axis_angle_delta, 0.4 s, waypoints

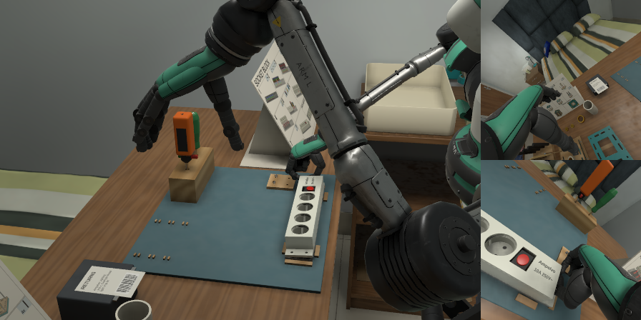R 415 -373 34, 1 0 -100, 100 0 1, 0, tips 18 35 106, 19 54 108, 7 44 67, -10 42 60, -22 41 54. L 496 299 462, 1 -1 -100, -100 0 -1, 96, tips 15 12 123, 21 -106 124, 4 -106 125, -13 -107 122, -28 -104 102. Base. Camera 287 948 775, 20 -87 -45, -98 -20 -3

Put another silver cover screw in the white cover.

right position: 0.0 0.0 -0.4; thumb: 0.0 0.2 -0.1; index: 0.1 -0.3 -0.1; middle: 0.0 0.0 0.0; ring: 0.0 0.0 0.1; little: 0.0 0.0 0.0
left position: 0.0 0.0 0.0
base: 0.0 0.0 0.0
